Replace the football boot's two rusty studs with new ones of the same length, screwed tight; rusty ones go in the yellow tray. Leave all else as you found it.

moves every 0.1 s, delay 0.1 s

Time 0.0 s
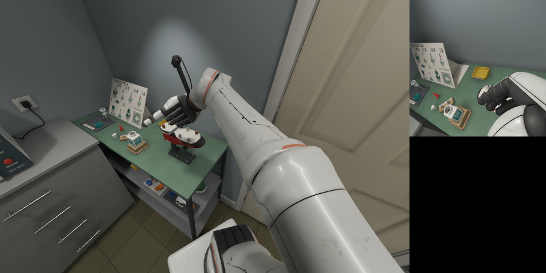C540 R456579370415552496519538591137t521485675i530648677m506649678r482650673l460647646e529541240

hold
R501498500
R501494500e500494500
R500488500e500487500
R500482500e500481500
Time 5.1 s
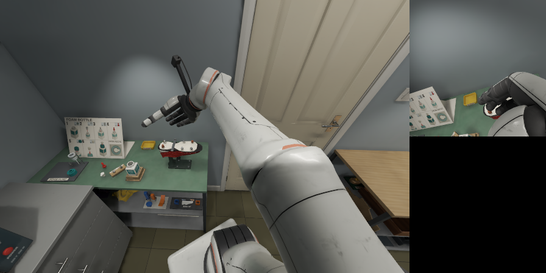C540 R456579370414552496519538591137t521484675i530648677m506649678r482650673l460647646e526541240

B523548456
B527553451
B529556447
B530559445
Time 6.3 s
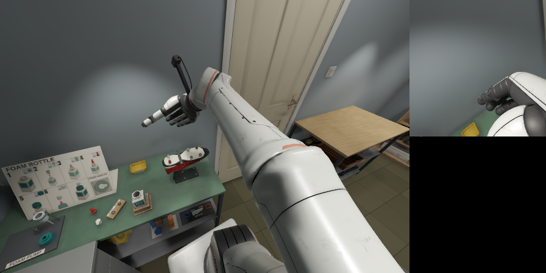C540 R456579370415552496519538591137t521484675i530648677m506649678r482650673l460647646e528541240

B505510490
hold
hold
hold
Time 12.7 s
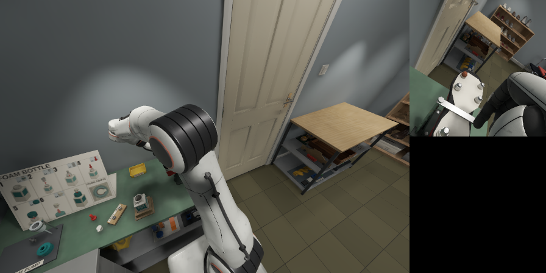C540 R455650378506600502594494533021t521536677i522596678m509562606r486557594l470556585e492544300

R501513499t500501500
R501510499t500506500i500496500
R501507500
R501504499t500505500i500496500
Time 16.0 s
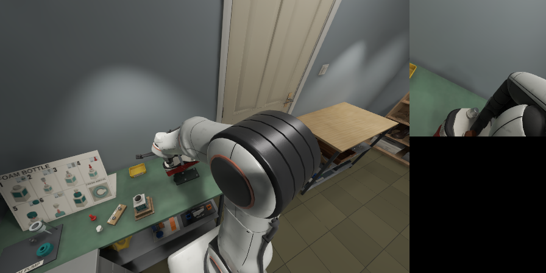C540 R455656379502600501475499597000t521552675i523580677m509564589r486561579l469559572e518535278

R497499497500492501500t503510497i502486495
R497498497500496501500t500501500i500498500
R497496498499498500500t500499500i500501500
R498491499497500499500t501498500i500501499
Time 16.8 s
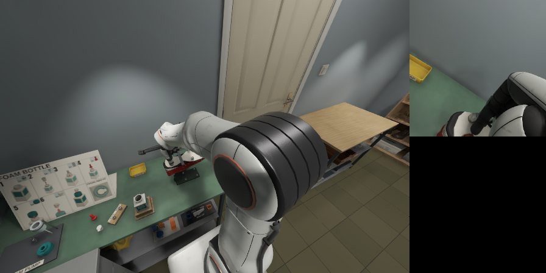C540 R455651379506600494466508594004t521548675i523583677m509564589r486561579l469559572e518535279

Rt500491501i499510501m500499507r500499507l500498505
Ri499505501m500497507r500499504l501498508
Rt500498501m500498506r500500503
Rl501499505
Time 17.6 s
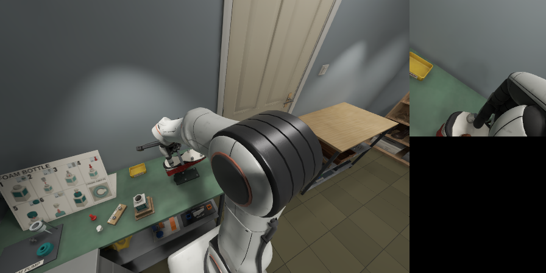C540 R455650379507599492466510593020t521537677i521596678m509560603r486558591l469555584e518535279

Rm500501502r500499502l501500500
hold
hold
R500500500500504500500
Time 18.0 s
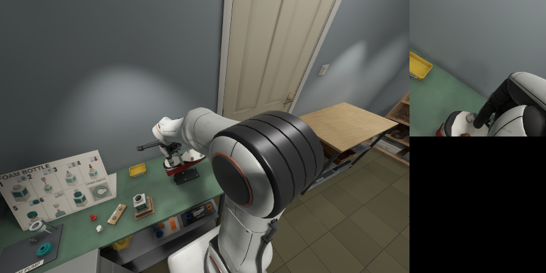C540 R455650379507599492466510593021t521537677i521596678m509561605r486557594l470555585e518535279

R500500500501509499500
R500499500502514499500
R500499499503516499500
R501499498505515500500
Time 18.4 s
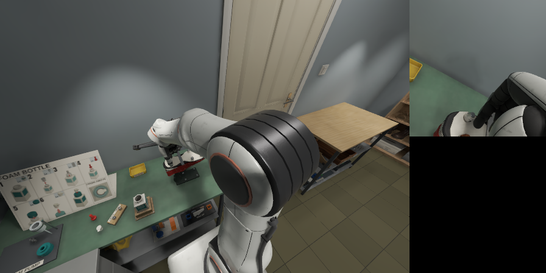C540 R455650379506600493484508598021t521537677i521596678m509561605r486557594l470555585e517535280

R501500498507514502500
R502499497509513504500
R502500497509514504500
R501500498506521503500
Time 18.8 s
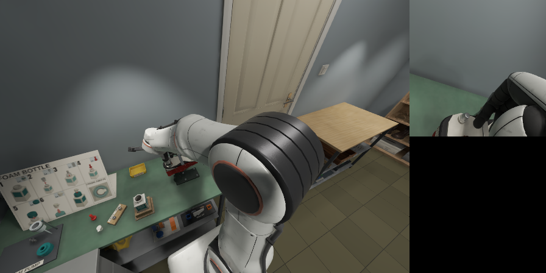C540 R455650379501600504504496600021t521537677i521596678m509561605r486557594l470555585e518534278

R500501499502529501500t500503500i500496500
R499503499500535499500t500506500i500494500
R499507499499538499500i500493500
R499511499499539499500t500505500i500493500
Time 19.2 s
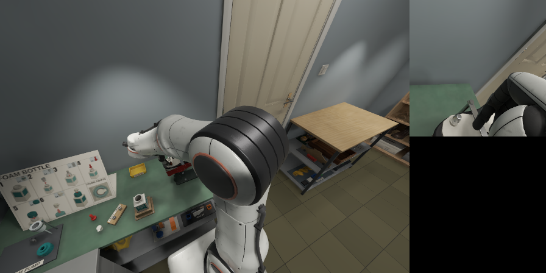C540 R455651379502600506551494586013t521542677i521591679m509561605r486557594l470555585e508536286

R499513499499541499500t500504500i501493500
R499512499499539499500t500505500i501493500
R499510499499535500500t500505500i501493500
R500506499499522500500t500505500i501493500
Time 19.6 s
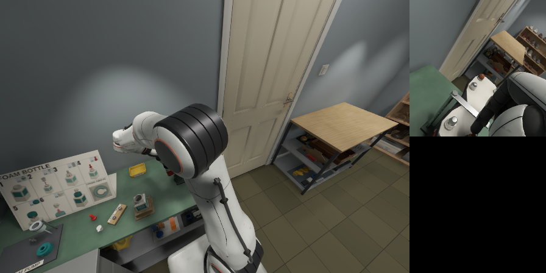C540 R455655378505600504589494545003t521548677i523583679m509561605r486557594l470555585e493543298

Rt500505500i500498499
Rt500505498i501492497
R501501498499500500500t502516494i503481493m500500496r500500497l500501497
Rt503527490i505470488r500500496l501500496
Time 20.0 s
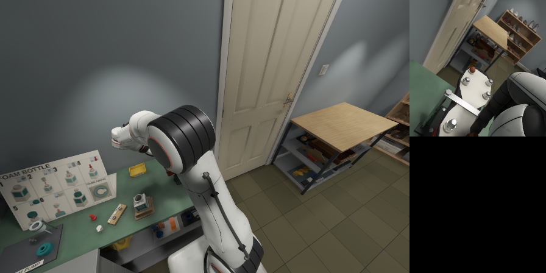C540 R454656378506600503592493538000t522550676i523581679m509562604r486557593l470556584e491544300

Rt503530489i506467486m500500495r500500496l501501496
R501500499499499501500i506468486m500500495r500500496l501501496
R501500499499489501500r500500496
R502500499500476500500m500500496r500501496l500501497
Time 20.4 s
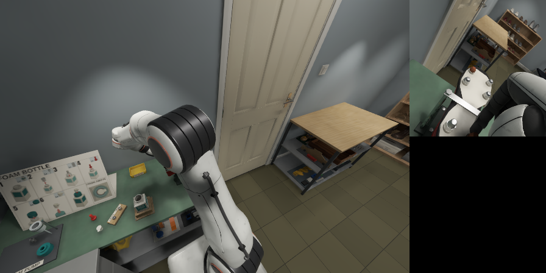C540 R455656378505600502590494544000t521550676i523580678m509562598r486557587l470557578e492543299

R502499499500467500500m500500496r499501496l500501497
R502500499500464500500
R502500499500464501500m500500496r500501496l500501497
R502500499500464501500
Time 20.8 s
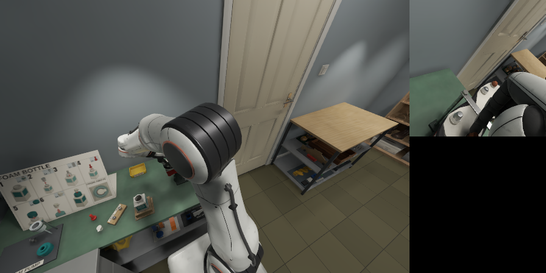C540 R455656379504600505557494582000t521550676i523580678m509562594r486558583l470558575e504538290

R503500499500466501500t504530488m500501496r500501497l500501497
R502500499500468501500r499502498
R502500500498471500500
R502500501497475499500
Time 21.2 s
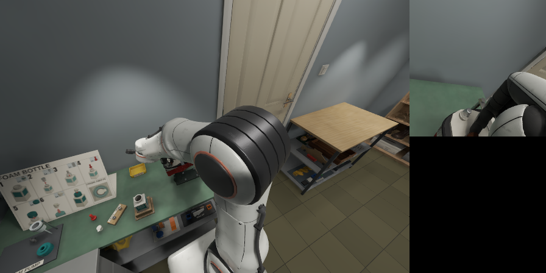C540 R455656379502600504513495599000t522551676i523580679m509563590r486560580l469559572e514535282

R501500501497477499500
R502500500497477500500
R502501500498480501500
R502501500499483501500
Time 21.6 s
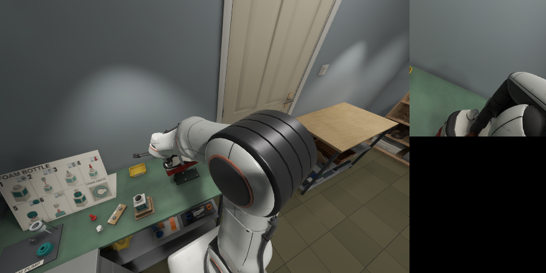C540 R455656379502600501480499598000t523550676i523580678m509563590r486560580l469559572e518535279

R502501499499487501500
R502501499499490501500t501524492i504474490m500501499
R502500500t500509498i501490497
R502499500t500499500i501500500m500499500
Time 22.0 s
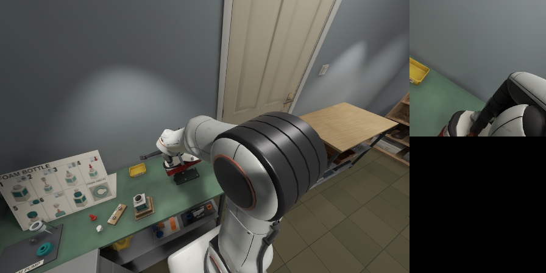C540 R455656379501600501466500594001t523550677i523581679m509564589r486560580l469559572e519534279

R502495500498500499500i500501500m500499501
R501490501496500498500t500499499i500502499
R500486501495500497500t500498499i500501499
R499485501494500496500t499495500i499506500m500500501r500499501l500499501
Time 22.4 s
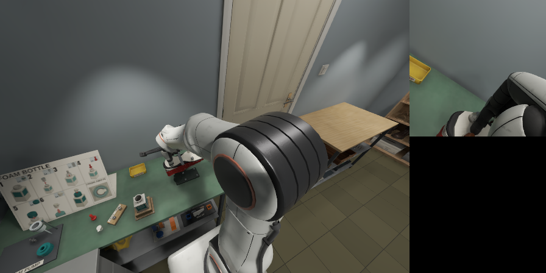C540 R455652379504600496466505594004t523548676i523583678m509563590r486560580l469559572e519534279

R499490501495500497500t499490500i499511500m500500503r500500505l501498505
Rt499489501i499512500m500499510r500499505l500498504
Rt499493501i499508500m499500507r500498510l501498507
Rm499500504r500498507l500499505
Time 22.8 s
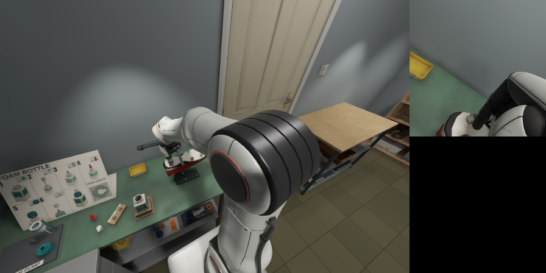C540 R455650380507599492466510593021t522537677i522596678m509562598r486558586l469557578e518535280

Rm500500503r500499507l500500504
R500499499501505499500m500500503r500500503l501500502
R500499499502510499500m500500503r500500502l501500502
R500499499503514499500m500500503r500500501l501500502
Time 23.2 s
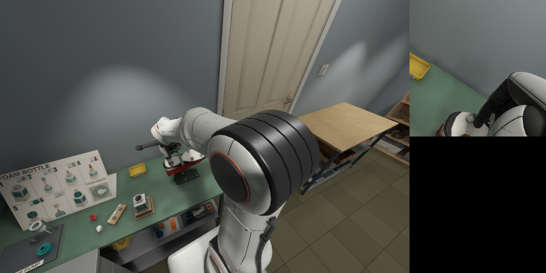C540 R454650379507599492473509596022t521536677i522597678m509562601r486557593l469556582e518535280

R501500499503516499500m500500503l500500502
R501500498505516500500m500500503l500499502
R501499497508515502500
R502499497509516504500m500500502
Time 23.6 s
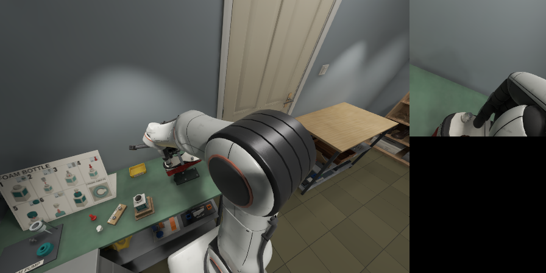C540 R455650379504600499496502600022t521536677i522597678m509562604r486557594l469555585e518535279

R502499497508520504500l501500500
R501500498505527502500
R500500499502535500500
R499501500500539499500
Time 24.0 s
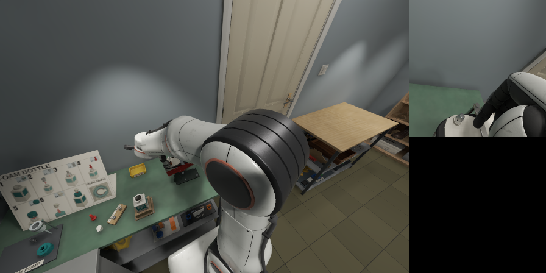C540 R455649379501600506535494593022t521536677i522597678m509562606r486557594l470556585e513535282

R499501500499541499500t500504500i500497500
R499504500499543499500t500507500i500494500
R499508499499546499500i500494500
R499512499499547499500t500506500i500494500
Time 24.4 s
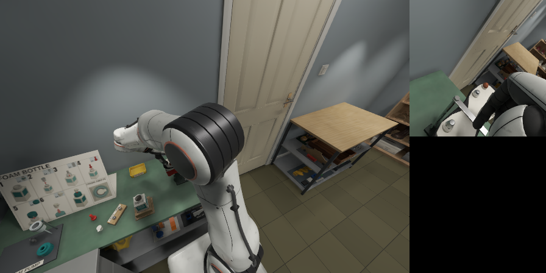C540 R455651379505600505584494554013t522542677i522592678m509562606r486557594l470556585e497541295

R500513499499548500500t500505500i501494500
R500512500498544500500t500505500i501494500
R500509500498539500500t500506500i501494500
R500505499498524501500t499506500i500494500
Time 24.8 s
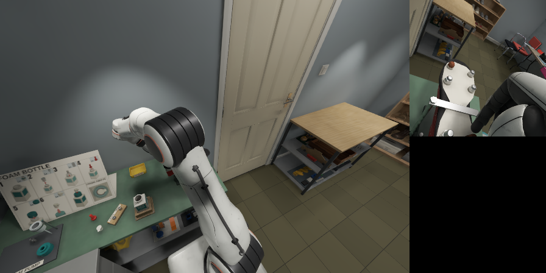C540 R454655379507600501599493491004t522549677i523584679m509562606r486557594l470556585e484552310

R501502499499509501500t500501500i500494500
Rt500504498i500495498
R501501499t501513496i502489496m500500496r500500497l500500497
R501501499499498501500t501520493i503483493m500499495r500500496l501500496
